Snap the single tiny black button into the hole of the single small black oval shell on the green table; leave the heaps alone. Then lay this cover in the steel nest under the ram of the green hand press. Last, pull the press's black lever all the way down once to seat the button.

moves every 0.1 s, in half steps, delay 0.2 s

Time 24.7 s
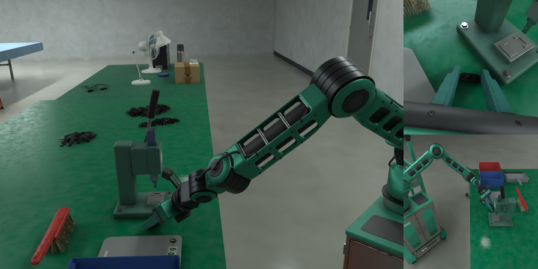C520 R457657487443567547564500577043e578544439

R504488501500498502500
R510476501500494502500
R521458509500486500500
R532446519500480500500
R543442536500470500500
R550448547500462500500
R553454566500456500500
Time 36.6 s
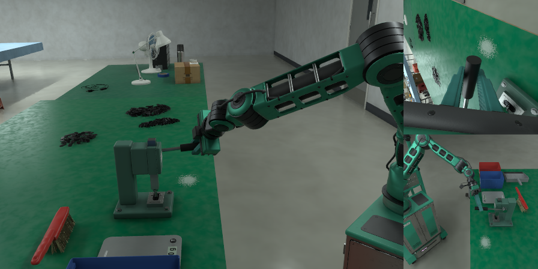C520 R490614531470561573507578438025e597527435

R505520497497508506500
hold
hold
R505506497498500498500
R503488496501494490500
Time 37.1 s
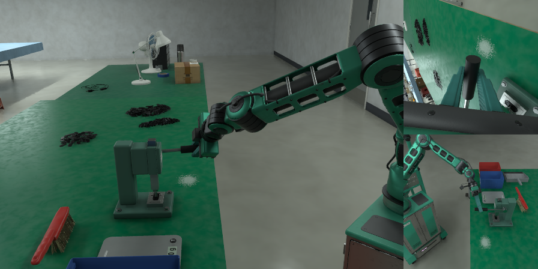C520 R491615531471561574503578437025e596527435

R497458495507484479500
R486426496513472467500
R475408494516462460500
R462404495519456454500
R450410495521454450500
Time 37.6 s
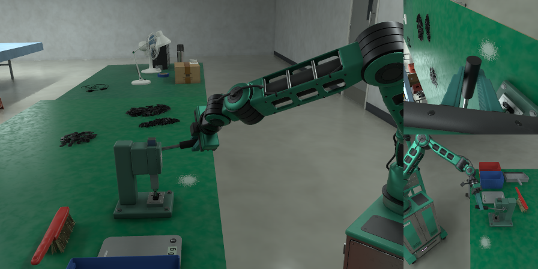C520 R489606531473562574524578443025e598525436

R442416494521452448500
R436428493522450446500
R430436492524446445500
R428446494524448445500
R432456494521452448500
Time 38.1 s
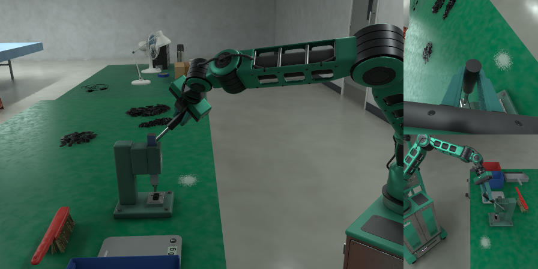C520 R476584531473562574573563473025e590530439

R440468496518458456500
R450478497515464466500
R466486495512474475500
R480492497508484487500
R492494497505490493500
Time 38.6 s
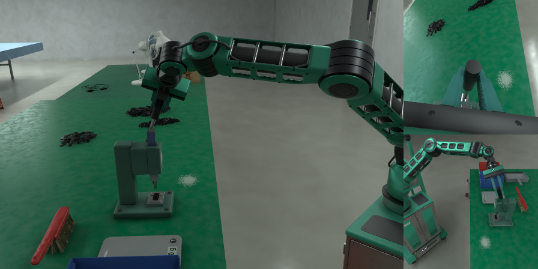C520 R460576530473562574595531509025e579536446

hold
hold
R502498498500498500535
hold
hold
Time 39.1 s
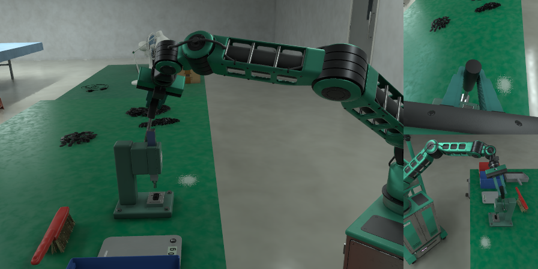C520 R459575530472561574595527514025e578537447

hold
R502498498500498500500
hold
R503496496500500500512
R506490487
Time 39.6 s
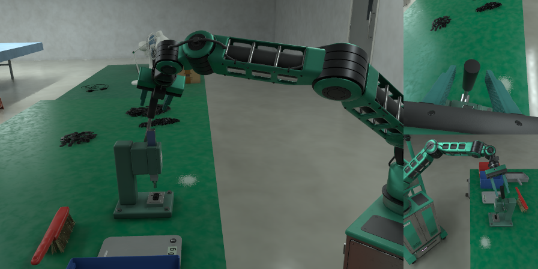C520 R458575530471562573595527515060e579537446

R512480475500500500512
R518462456
R524450445500500500506
R528442431
R529446435
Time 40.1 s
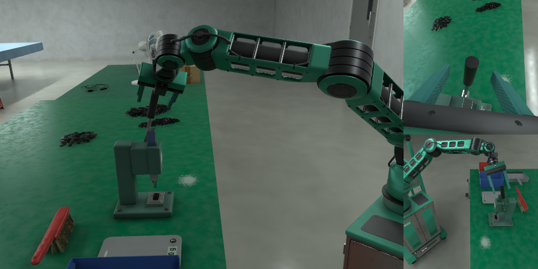C520 R461570524472562573595527515090e581535445

R523458449
R515472466
R508486483
R505494493
hold
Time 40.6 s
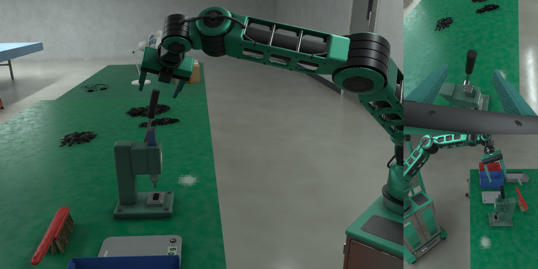C520 R465560512471562573595527515090e587531440

hold
hold
hold
R504500499
hold
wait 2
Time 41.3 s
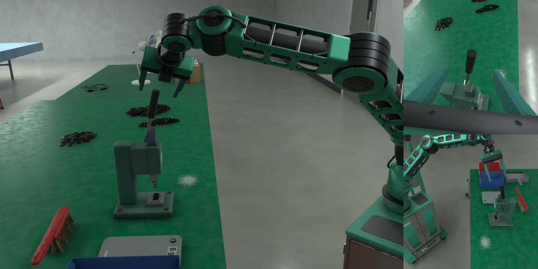C520 R466560512472562573595527514090e587531440

hold
hold
hold
hold
hold
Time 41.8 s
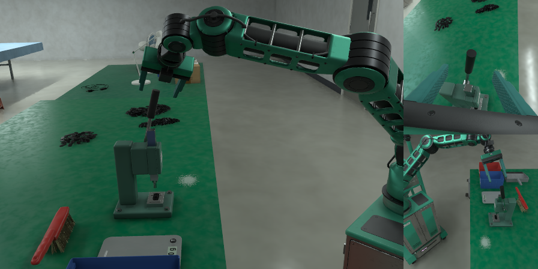C520 R466560512472562573595527515090e587531440

hold
hold
hold
hold
hold
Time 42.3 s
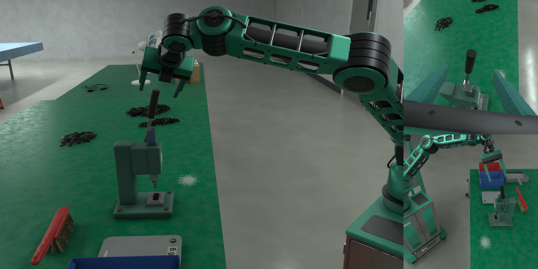C520 R466560512472562573595527515090e587531440

done
